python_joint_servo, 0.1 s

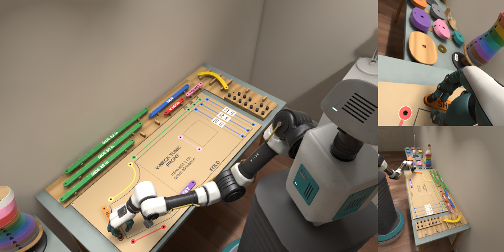R joints 29 2 71 3 -59 0, 617 -246 40, 7 1 -100, 100 -1 7, 20, tips 15 29 124, 23 63 125, 6 65 125, -10 40 66, -21 39 60. Torso joints 405. Base. Camera 565 340 1248, -24 -62 -75, -93 36 0
arm.servo_j([0.512, 0.038, 1.246, 0.045, -1.037, -0.007])
arm.gripper.move(0.020)
arm.move_thumb(0.015, 0.029, 0.124)
arm.move_index(0.023, 0.063, 0.125)
arm.move_middle(0.006, 0.065, 0.125)
arm.move_ring(-0.010, 0.040, 0.066)
arm.move_little(-0.021, 0.039, 0.060)
torso.move(0.405)
base.move(0.000, 0.000, 0.000)

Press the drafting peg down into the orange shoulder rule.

arm.servo_j([0.510, 0.036, 1.218, 0.042, -1.034, -0.009])
arm.gripper.move(0.021)
arm.move_thumb(0.015, 0.030, 0.124)
arm.move_index(0.024, 0.066, 0.127)
arm.move_middle(0.006, 0.064, 0.125)
arm.move_ring(-0.010, 0.040, 0.065)
arm.move_little(-0.021, 0.039, 0.059)
